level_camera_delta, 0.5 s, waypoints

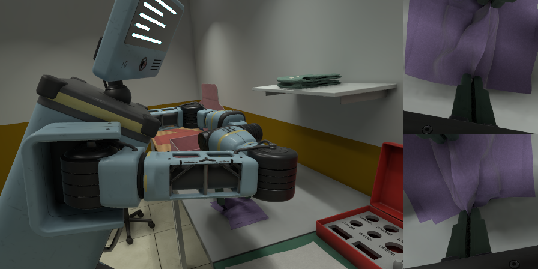R 22 417 767, 5 100 3, 29 1 -96, 2. L 115 418 799, -7 100 -2, -30 0 95, 2. Base. Camera 466, -2 24 97, 100 10 0

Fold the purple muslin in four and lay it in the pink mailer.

R499520501500500500541 L500525499500500500498 B500500500
